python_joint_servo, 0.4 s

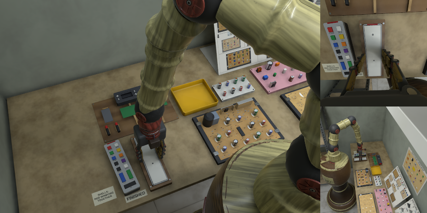R joints 24 16 55 98 0 10 -148, 403 -164 49, 0 0 -100, -83 -56 0, 56. Torso joints 268. Base. Camera 290 287 957, 11 -59 -80, -98 -21 2
arm.servo_j([0.418, 0.274, 0.968, 1.715, 0.007, 0.176, -2.588])
arm.gripper.move(0.056)
torso.move(0.268)
base.move(0.000, 0.000, 0.000)

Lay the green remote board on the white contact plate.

arm.servo_j([0.485, 0.237, 0.904, 1.710, -0.001, 0.282, -2.387])
